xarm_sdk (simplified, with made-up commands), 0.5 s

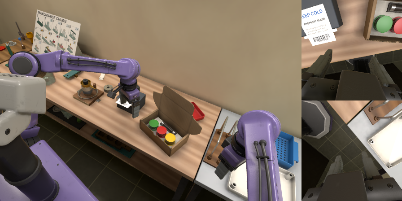R 439 -345 203, 0 0 -100, 94 -35 0, 49. L 470 107 133, 0 0 -100, -24 -97 0, 94. Base. Camera 71 -301 721, 59 43 -69, 64 -77 6
right.set_servo_cartesian([438.7, -345.4, 203.4, 179.9, 0.0, 69.7])
right.set_gripper_position(444)
left.set_servo_cartesian([469.7, 107.0, 132.8, 179.9, 0.1, -14.0])
left.set_gripper_position(848)
base.move(0.0, 0.0, 0.0)

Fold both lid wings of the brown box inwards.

right.set_servo_cartesian([439.8, -342.9, 203.1, 179.8, 0.1, 69.7])
left.set_servo_cartesian([469.7, 109.2, 132.2, 179.8, 0.1, -14.1])
base.move(1.0, -0.1, -4.9)
